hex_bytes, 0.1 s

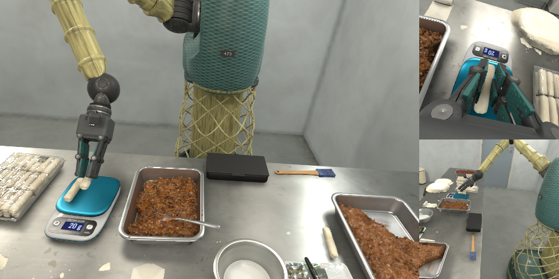R -280 493 579, -5 70 -71, -100 2 8, 15. Camera 598, 4 54 84, 100 -8 0

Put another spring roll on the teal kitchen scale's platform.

7F780E804800800800DFB
